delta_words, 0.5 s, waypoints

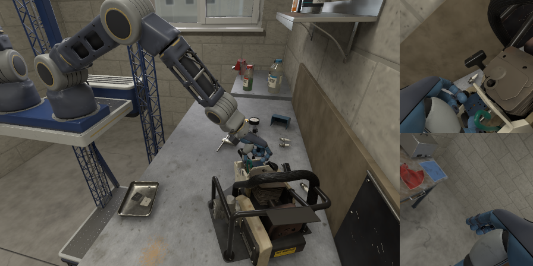R -576 11 389, 0 100 0, -25 0 -97, 81, tips 13 -10 103, 18 89 104, 3 90 105, -11 90 102. L 170 428 519, 4 98 -17, -99 1 -17, 15, tips 14 -20 90, 15 -60 90, 5 -37 56, -8 -35 51. Camera 566, -1 51 86, 100 2 0

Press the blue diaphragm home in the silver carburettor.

R right 0 tipaway 0 L left 1 down 3 tipaway 0 open 2t500503501i499498501m500500503r500500503
